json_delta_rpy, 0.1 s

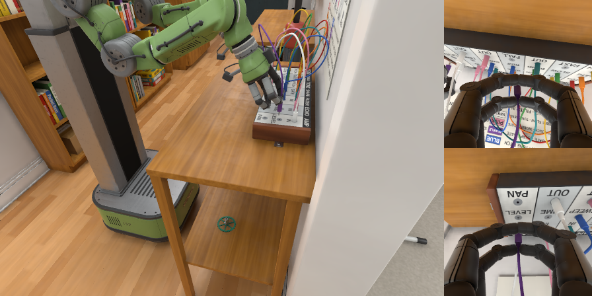R 641 -184 853, 52 0 -86, 0 100 -1, 0, tips 18 -4 131, 18 5 131, -18 9 131, -18 -9 131. L 571 25 873, 75 -13 -64, 4 99 -16, 0, tips 18 4 131, 18 -5 132, -18 -8 130, -18 9 131. Base. Camera 687 -801 1183, -25 75 -61, 96 28 -4

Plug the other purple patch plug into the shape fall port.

{"right": {"position": {"x": 1.1, "y": 0.1, "z": -2.4}, "rotation": {"roll": 0.3, "pitch": -0.4, "yaw": -0.3}}}
